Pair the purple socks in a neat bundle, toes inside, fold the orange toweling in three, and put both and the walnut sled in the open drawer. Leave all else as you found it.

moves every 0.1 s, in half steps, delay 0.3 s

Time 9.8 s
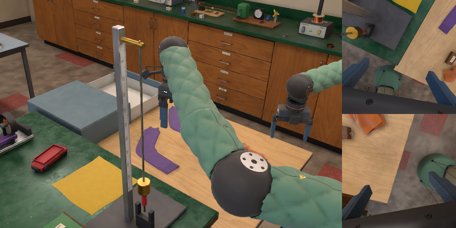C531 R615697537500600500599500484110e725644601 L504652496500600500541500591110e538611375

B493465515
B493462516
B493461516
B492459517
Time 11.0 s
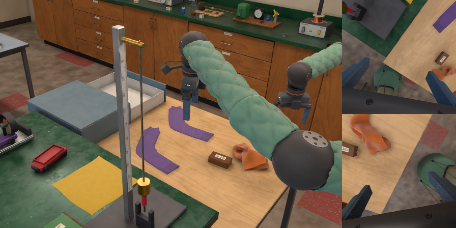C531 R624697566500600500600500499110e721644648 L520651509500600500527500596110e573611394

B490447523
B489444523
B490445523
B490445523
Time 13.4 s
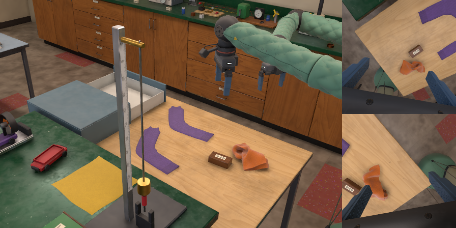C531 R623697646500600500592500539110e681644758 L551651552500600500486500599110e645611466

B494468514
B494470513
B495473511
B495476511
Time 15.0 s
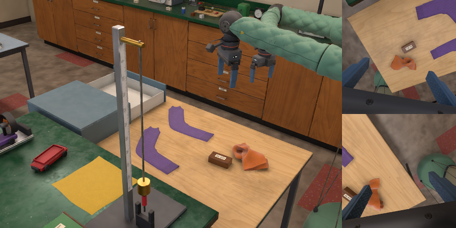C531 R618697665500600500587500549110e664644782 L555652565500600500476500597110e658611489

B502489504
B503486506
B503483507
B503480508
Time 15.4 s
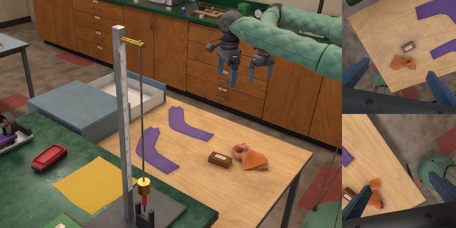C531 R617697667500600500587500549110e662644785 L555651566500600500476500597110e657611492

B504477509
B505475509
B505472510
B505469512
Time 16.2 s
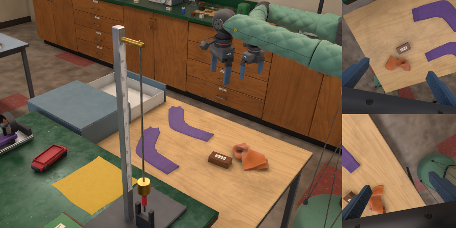C531 R605697677500600500584500554110e642644798 L549651573500600500470500595110e655611505

B508458516
B508456517
B508455518
B509454518
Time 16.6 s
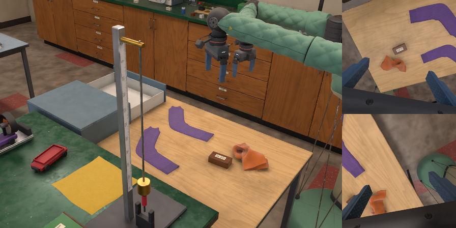C531 R596697685500600500582500558110e627644807 L545651578500600500466500594110e654611515

B509452518
B509449520
B510450520
B510448520
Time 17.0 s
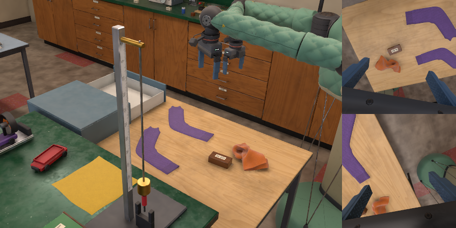C531 R584697693500600500578500562110e607644818 L538651584500600500461500592110e651611528

B510447520
B510445521
B510445521
B510445522
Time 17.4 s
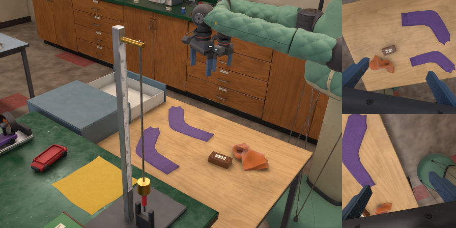C531 R570697702500600500574500567110e586644828 L531652590500600500455500589110e647611541

B510445522
B510445521
B511444522
B510446521
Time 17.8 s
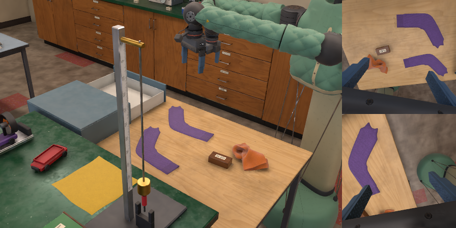C531 R554697711500600500570500572110e562644837 L523651596500600500449500586110e642611555

B510446521
B510445522
B510446521
B510448520
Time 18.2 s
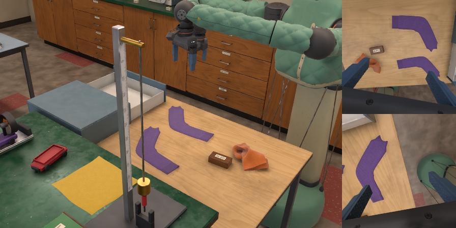C531 R536697719500600500564500577110e538644845 L513652603500600500443500582110e636611568

B510449520
B509450519
B509449520
B509452519
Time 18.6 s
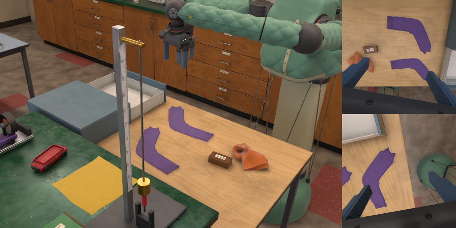C531 R520697725500600500559500580110e514644850 L505651608500600500438500579110e629611581

B509453518
B508455517
B508458516
B508460516
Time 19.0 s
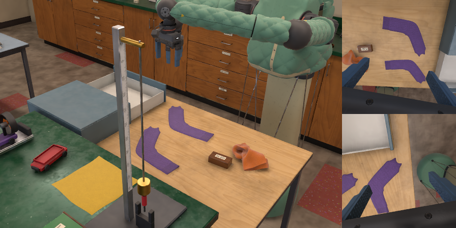C531 R507697729500600500555500583110e491644855 L498651611500600500434500575110e622611592

B507461516
B506463515
B506466513
B506467512
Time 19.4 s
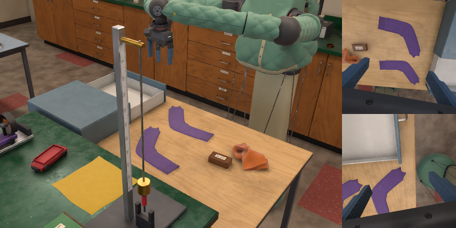C531 R492697733500600500550500586110e472644857 L490652614500600500430500571110e616611601

B505470512
B505472511
B505476509
B504479508
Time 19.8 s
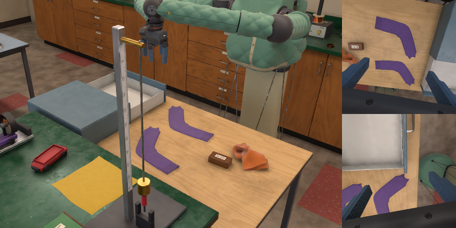C531 R483697735500600500547500588110e457644858 L485651617500600500428500569110e611611609

B503481508
B503484507
B502486505
B502489504
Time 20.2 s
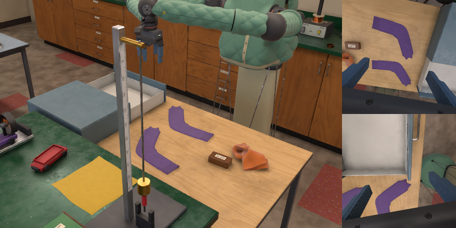C531 R475697736500600500545500589110e447644859 L480652618500600500426500567110e607611613

B501492503
B501495502
hold
hold
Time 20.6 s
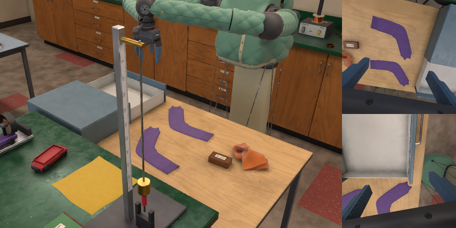C531 R471697737500600500543500590110e442644859 L478651619500600500425500566110e605611616

hold
hold
hold
R516516494500496500494 L528532510500498500494
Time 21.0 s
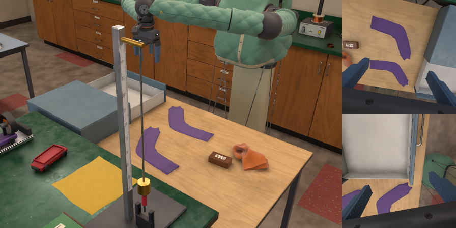C531 R471697737500600500543500590110e441644859 L478652618500600500425500566110e605611616

R532534486500492500488 L556566516500498500487
R542542480500488500500 L569584514500498500500e546544472
R542540480500488500495 L568580515501498502494
R541542485500490500500 L567580518500498500500
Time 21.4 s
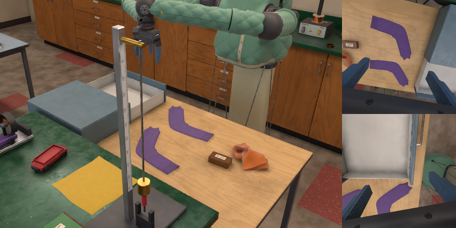C531 R474701736500600500541500591098e440646856 L483659621500600500424501565097e611615612

R537540487500490500494 L564578520500496500494
R534540487498490501500 L562576521e541544482
R538540484498490501494 L564578520502498499494e542544484
R539540483500490500500 L565580519502498499500e539544486
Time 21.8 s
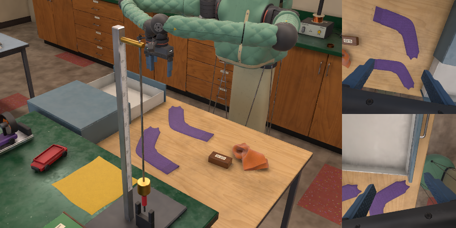C531 R482711731500600501533499595087e438650849 L497677624500600499423500563085e623623606

R538540482500490500494 L564578517502498499494e540542488
R537540483500490500500 L564578517500498500500e537542490
R538540484500488500494 L563578518500496500494e539546491
R538540484500488500500 L564578520e536544493
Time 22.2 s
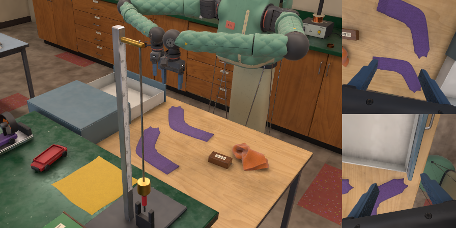C531 R489719728500600500526500596075e437655841 L509693627500600500422500562073e635631603

R537540483500490500494 L563578518500498500493e539544493
R535540484498490501500 L563576518500498500500e537542494
R538540484498490501495 L563576518500498500494
R539542483500490500500e498526451 L565580519500496500500
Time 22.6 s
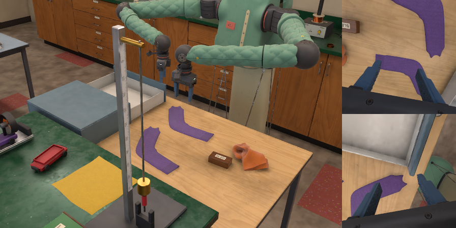C531 R497730724500600501517499599063e436660832 L524713631500600499420500560060e646640601

R537538483500490500494 L563576518501496502494
R538540484500490500500 L565582519
R538542484500490500494 L567582518502498499494e535544503
R538542484500490500500 L563578518e531536503
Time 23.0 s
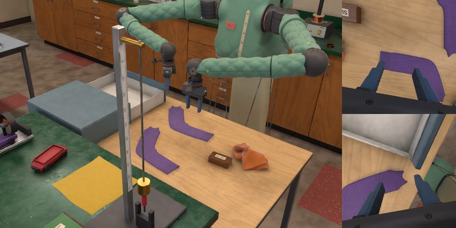C531 R504738721500600500510500599052e436665823 L536728635500600499419500559048e656648600

R535538484500490500500 L560574518500498500500e534536504
R521522491498494501500 L538544513
R509506499 L512512504
hold
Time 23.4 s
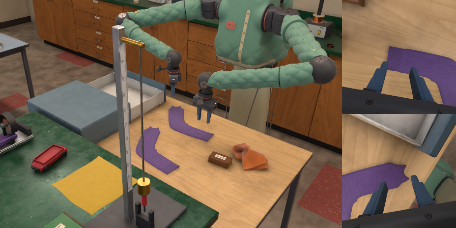C531 R512748717500600500503500600046e437672814 L550746638500600500418500558042e666656600

hold
L501496502
hold
R501496502
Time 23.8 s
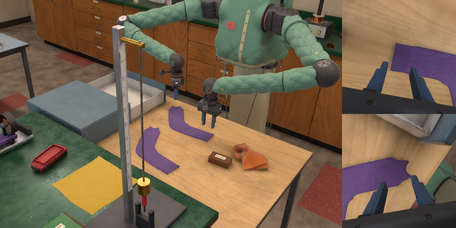C531 R513750716500600500501500600046e437673813 L553750639500600500418500557042e667657601

L502494503
R501496502
hold
hold
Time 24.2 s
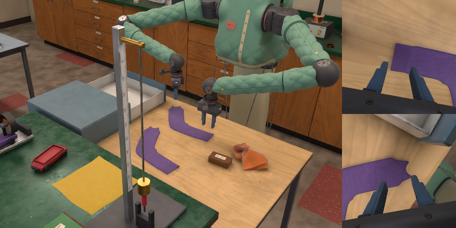C531 R513750716500600500501500600046e437673813 L553750639500600500418500557042e667657601

hold
R503530505497498499500 L504530502501498502500
R504564507494498499500 L505564504503498505500
R504578507494500499500e509536506 L506578506503500505500e493544504
R503574505493500500500e508532504 L503574505503500505500e492538506
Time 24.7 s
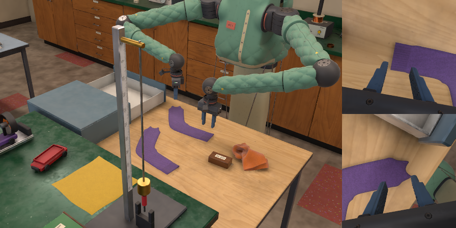C531 R513754717500600499500501600046e437674814 L553754640499600501417499556042e667658601

R503552505 L503552505e491528504
R502530503 L502532503
R504512502 L501512502
hold
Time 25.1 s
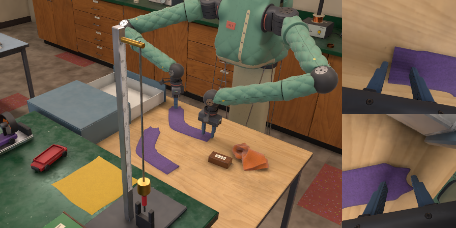C531 R514768717500600495500505600046e439681816 L553768640496600503418495556042e667666602

hold
R502506496499500498489 L498506504501500502489
R502506492499500498477 L494506506501500502479
R504504488 L491506508
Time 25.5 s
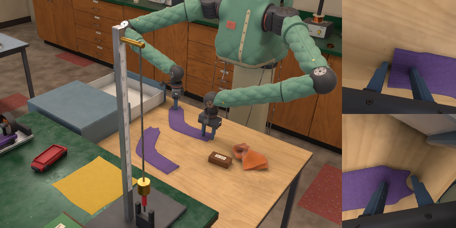C531 R514769717500600495500505600046e439681815 L553768640496600502418496556042e666666602

R503504486497500499490 L494504506500500500490
R502502489500500500490 L494504509
R502502489500500500490 L494504509500500500494
R502502489500500500494 L494502509500500500494
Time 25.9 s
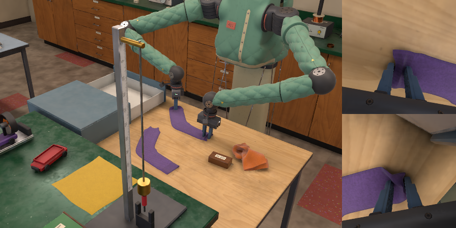C531 R514769715500600495500505600022e439682814 L552768641496600503418495557012e665667602

R501502490500500500494 L496502508
R501502494 L497502507
hold
hold
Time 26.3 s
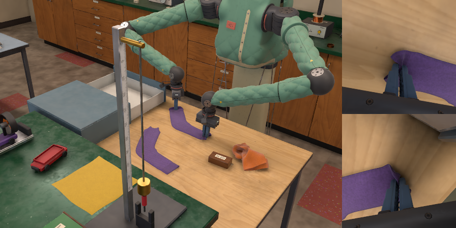C531 R514768712500600495500505600004e439682812 L550768642496600503418495556005e663667602

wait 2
R499466491 L493464497
R495430482e492468484 L483424489e491466494
R494412477e489458481 L481406486e490454492
R494410477e489458481 L481404486e488456493
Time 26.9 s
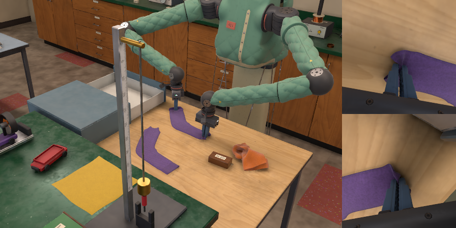C531 R514766711500600495500505600004e439681811 L549766642496600503418495556005e663666602

R491416475e491462479 L478412481e485464496
R486426471e493466478 L473426474e479470497
R477438462499502503500e494474477 L461440463499502503500
R467454454498504504500e498478472 L449454452499504506500
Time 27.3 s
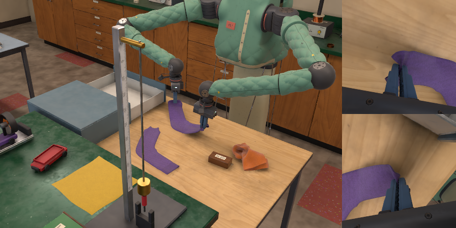C531 R512750707500600495500505600004e437672808 L545749639495600503418495557005e663656600

R455468446497506507500e501482466 L441474443497506507500
R445480438497508509500e502486463 L432486434496506508500
R441490433497508509500 L427494431495508511500
R437494431495508511500 L426496429495508511500
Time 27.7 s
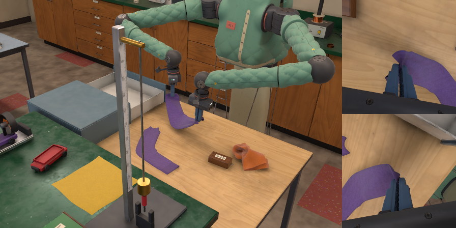C531 R504737696497600494502506600004e436666803 L534737628492600502419493559005e658652600

R436498430495508511500 L426498429497506509500e441514506
R436498430495508511500 L427496431495506511500e440512507
R436496430495508511500 L425496430494508509500e432518509
R436496430495508511500e508498451 L426498429494508509500e428520512
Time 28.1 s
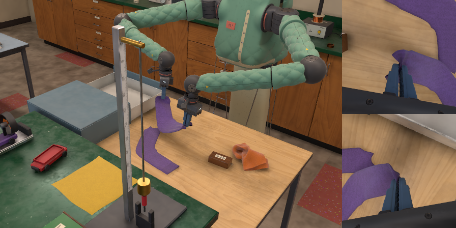C531 R492737683491599492508509599004e437665796 L519736615487599500423490563005e648653601

R435496428495506511500e511496447 L426498429495506511500e430520513
R436496430495506511500e512500446 L427498431495506511500e425522517
R433498429495508511500e516504444 L424498428495508511500e420524520
R437500431495508511500e517506443 L426498429495508511500e419526523
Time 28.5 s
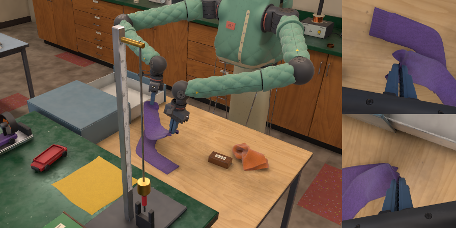C531 R477737667483598490513512598004e438663787 L502736599481598498427487567005e636655603

R456506445496506508500e516512448 L437502434495508511500e423530525
R480518463497506502500e517522457 L450508442496506508500e428532526
R508532487499504496500e514528471 L484524465499504498500
R535544506504500488500e514538478 L519540489501502490500
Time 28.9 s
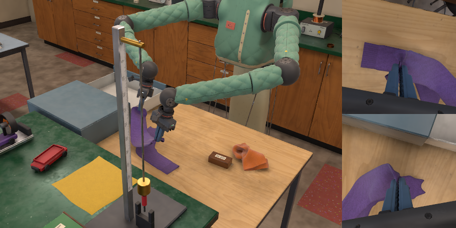C531 R463737652476596489517516597003e440663777 L485737583474596498432483572004e622658606

R549552516504500485500e513542487 L544552504502500484500
R553556518503500483500e512542489 L557558513503500483500
R550554517503500483500 L557560513505500482500
R544552516504500485500 L554560509505500482500
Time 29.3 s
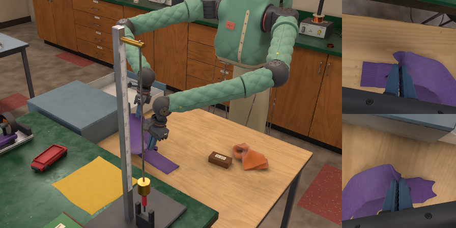C531 R466745649481598491520513597003e442669775 L484743577477597498434486573004e618661608

R537548516504500488500 L544552509504500488500
R529544514501500490500 L536546507503500491500
R529542514502500492500 L533544507502500489500e476528514
R526538514502500492500 L531540506502500489500e471526514
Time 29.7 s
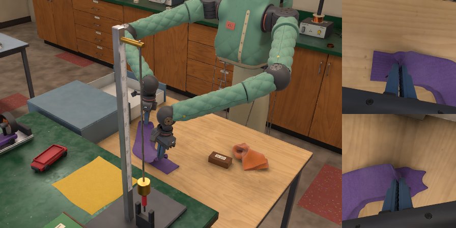C531 R476758653493600493521508597003e444677775 L495757579489599502432492573004e621667608

R518522509501500494500 L519524504e474522512
L507506503
R503498501
hold
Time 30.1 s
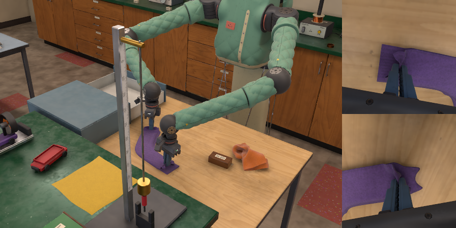C531 R481767655499600494522506597003e445682776 L502767580497600504432495573004e621670609

R501498502
hold
R502496506504500499518 L504496499499500498517
R504494514509500499500 L510494493494500494500
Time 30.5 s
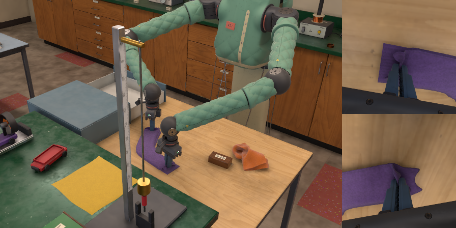C531 R481767655499600495522505597003e445682776 L502767580497600504432495573004e621669608

R507492517512500497539 L514492488490500492538
R506492520513500498500 L516492487489500491500
R504480514511500498520e504490481 L519472485495500496500
R501460502e500482486 L521434481508500509500
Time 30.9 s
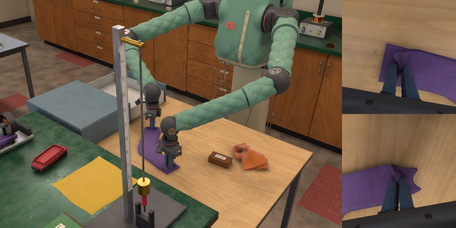C531 R482767657501600500522500598027e445681775 L503767578500600500431500573032e620668608

R501444494498500501506e500482486 L534416468512500511505
R504442492497500502500e499484488 L553426450
R502444492496500501504e499484488 L562442442500500500504
R499446491e499482488 L567448434498498497500
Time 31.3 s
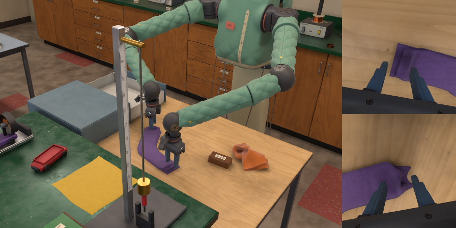C531 R482760658501600504521496598053e444677775 L508756573498600502432497573047e628663605

R499446491498500501506 L564448433498498497505
R499444491497500502500 L567448434498500497500
R499456496 L553458450498500497500e509488499
R500478500 L526476478e487494502
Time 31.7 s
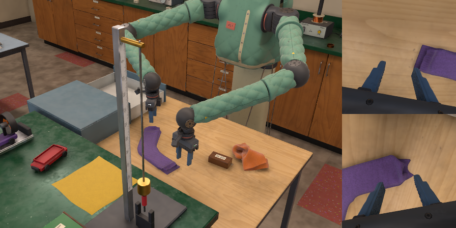C531 R482748656500600502522498598063e443672774 L522744559498600501431498572056e639657602

hold
hold
hold
hold
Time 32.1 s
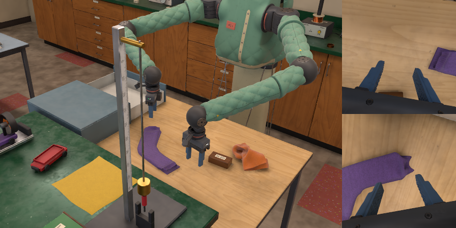C531 R482742655500600501522499598063e442670774 L529739552500600501431499572056e643653601

hold
L501496504
R501496504
L499496506
